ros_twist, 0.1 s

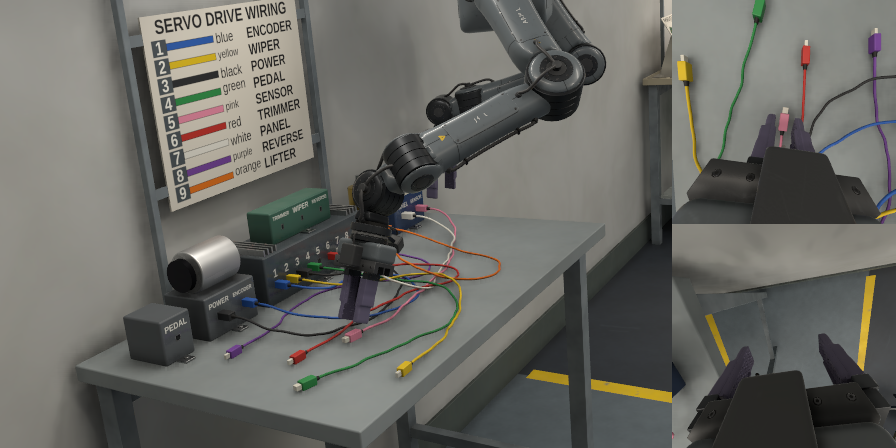R 221 -238 847, 9 -2 -100, -29 -96 -1, 94. L 218 669 864, 21 37 -91, 86 -50 0, 25. Base. Camera -197 2014 1411, 29 -92 -27, -96 -27 -11

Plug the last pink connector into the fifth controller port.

right_twist: {linear: {x: 0.000, y: 0.000, z: 0.000}, angular: {x: 0.00, y: 0.00, z: 0.00}}
right_gripper: {position: 0.094}
left_twist: {linear: {x: 0.000, y: -0.003, z: -0.069}, angular: {x: 0.00, y: 0.00, z: 0.07}}
left_gripper: {position: 0.025}
cmd_vel: {linear: {x: 0.000, y: 0.000}, angular: {z: 0.00}}
